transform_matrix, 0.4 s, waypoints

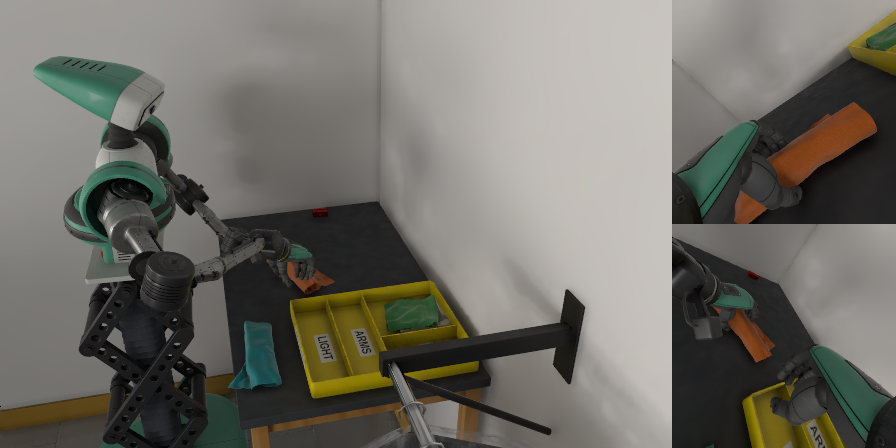R 411 -156 131, 6 8 -100, 71 70 10, 26, tips 15 26 124, 21 68 125, 4 67 125, -13 68 122, -28 69 109. L 428 65 33, 37 13 -92, -87 -29 -39, 60, tips 15 -9 124, 21 -84 125, 4 -84 125, -12 -85 122, -27 -86 109. Base. Camera 246 -1619 1069, 17 87 -47, 98 -20 -3
right matrix: -0.704 0.707 0.061 0.411 0.710 0.700 0.076 -0.156 0.011 0.097 -0.995 0.131; gripper: 0.026; thumb: 0.015 0.026 0.124; index: 0.021 0.068 0.125; middle: 0.004 0.067 0.125; ring: -0.013 0.068 0.122; little: -0.028 0.069 0.109
left matrix: 0.319 -0.873 0.370 0.428 -0.948 -0.291 0.130 0.065 -0.006 -0.392 -0.920 0.033; gripper: 0.060; thumb: 0.015 -0.009 0.124; index: 0.021 -0.084 0.125; middle: 0.004 -0.084 0.125; ring: -0.012 -0.085 0.122; little: -0.027 -0.086 0.109
base: 0.000 0.000 0.000

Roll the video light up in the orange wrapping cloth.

right thumb: 0.015 0.025 0.125; middle: 0.004 0.067 0.126
left gripper: 0.045; thumb: 0.015 -0.017 0.124; index: 0.021 -0.076 0.125; middle: 0.004 -0.077 0.125; ring: -0.012 -0.077 0.122; little: -0.027 -0.077 0.109
